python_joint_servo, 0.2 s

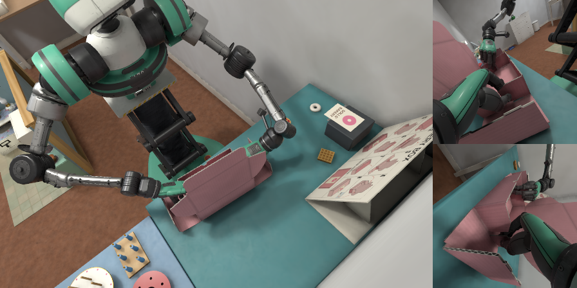R joints 39 57 -56 111 61 -31 -54, 509 -127 778, 60 0 -80, 6 100 5, 0, tips 12 40 123, 24 50 126, 6 52 123, -10 43 56, -22 42 51. L joints 54 27 -45 60 104 -88 -82, 498 101 778, -23 -29 -93, 15 93 -33, 0, tips 19 -41 122, 25 -52 126, 6 -52 126, -10 -42 56, -22 -42 51. Torso joints 224. Camera 921 -144 1633, -53 23 -82, 60 78 -17
right.servo_j([0.685, 0.988, -0.972, 1.934, 1.063, -0.542, -0.951])
right.gripper.move(0.000)
right.move_thumb(0.012, 0.040, 0.123)
right.move_index(0.024, 0.050, 0.126)
right.move_middle(0.006, 0.052, 0.123)
right.move_ring(-0.010, 0.043, 0.056)
right.move_little(-0.022, 0.042, 0.051)
left.servo_j([0.941, 0.474, -0.790, 1.048, 1.820, -1.539, -1.430])
left.gripper.move(0.000)
left.move_thumb(0.019, -0.041, 0.122)
left.move_index(0.025, -0.052, 0.126)
left.move_middle(0.006, -0.052, 0.126)
left.move_ring(-0.010, -0.042, 0.056)
left.move_little(-0.022, -0.042, 0.051)
torso.move(0.224)

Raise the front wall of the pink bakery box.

right.servo_j([0.690, 0.980, -0.977, 1.920, 1.074, -0.551, -0.958])
right.move_thumb(0.027, 0.081, 0.098)
right.move_index(0.017, 0.029, 0.115)
right.move_middle(0.005, 0.036, 0.114)
right.move_little(-0.021, 0.041, 0.052)
left.servo_j([0.919, 0.473, -0.784, 1.041, 1.826, -1.528, -1.464])
left.move_thumb(0.020, -0.075, 0.103)
left.move_index(0.017, -0.030, 0.115)
left.move_middle(0.005, -0.033, 0.114)
left.move_ring(-0.011, -0.042, 0.056)
